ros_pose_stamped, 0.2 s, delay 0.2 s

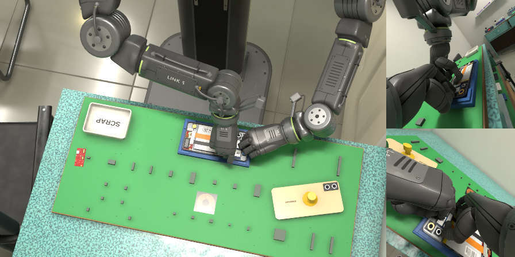R 416 159 29, -16 14 -98, 99 3 -15, 9, tips 14 24 90, 15 56 92, 5 37 62, -9 34 53, -18 33 48. L 406 181 36, 16 -49 -86, -44 74 -51, 0, tips 17 -37 67, 14 -43 105, 5 -36 63, -8 -34 55, -19 -33 50. Base. Camera 871 203 1462, -32 -10 -94, -22 98 -3
right_pose: {position: {x: 0.4155, y: 0.1588, z: 0.0289}, orientation: {x: -0.696, y: -0.711, z: 0.006, w: 0.104}}
right_gripper: {position: 0.0095}
right_thumb: {thumb_x: 0.0144, thumb_y: 0.0242, thumb_z: 0.0904}
right_index: {index_x: 0.0145, index_y: 0.0559, index_z: 0.0920}
right_middle: {middle_x: 0.0051, middle_y: 0.0367, middle_z: 0.0617}
right_ring: {ring_x: -0.0085, ring_y: 0.0340, ring_z: 0.0533}
right_little: {little_x: -0.0183, little_y: 0.0331, little_z: 0.0484}
left_pose: {position: {x: 0.4058, y: 0.1810, z: 0.0356}, orientation: {x: -0.242, y: 0.932, z: -0.268, w: 0.018}}
left_gripper: {position: 0.0000}
left_thumb: {thumb_x: 0.0174, thumb_y: -0.0368, thumb_z: 0.0675}
left_index: {index_x: 0.0140, index_y: -0.0429, index_z: 0.1054}
left_middle: {middle_x: 0.0048, middle_y: -0.0363, middle_z: 0.0628}
left_ring: {ring_x: -0.0080, ring_y: -0.0339, ring_z: 0.0552}
left_little: {little_x: -0.0191, little_y: -0.0327, little_z: 0.0501}
base: {forward: 0.0000, left: 0.0000, turn_left: 0.000}

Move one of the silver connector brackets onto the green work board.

right_pose: {position: {x: 0.4156, y: 0.1590, z: 0.0286}, orientation: {x: -0.696, y: -0.711, z: 0.006, w: 0.104}}
right_gripper: {position: 0.0226}
right_thumb: {thumb_x: 0.0134, thumb_y: 0.0162, thumb_z: 0.0914}
right_index: {index_x: 0.0126, index_y: 0.0649, index_z: 0.0908}
right_middle: {middle_x: 0.0051, middle_y: 0.0367, middle_z: 0.0624}
right_ring: {ring_x: -0.0085, ring_y: 0.0340, ring_z: 0.0547}
right_little: {little_x: -0.0174, little_y: 0.0330, little_z: 0.0501}
left_pose: {position: {x: 0.4059, y: 0.1807, z: 0.0349}, orientation: {x: -0.241, y: 0.933, z: -0.268, w: 0.018}}
left_thumb: {thumb_x: 0.0177, thumb_y: -0.0372, thumb_z: 0.0672}
left_index: {index_x: 0.0131, index_y: -0.0471, index_z: 0.1051}
left_middle: {middle_x: 0.0048, middle_y: -0.0363, middle_z: 0.0627}
left_ring: {ring_x: -0.0080, ring_y: -0.0339, ring_z: 0.0551}
left_little: {little_x: -0.0186, little_y: -0.0324, little_z: 0.0508}
base: {forward: 0.0001, left: 0.0000, turn_left: 0.000}
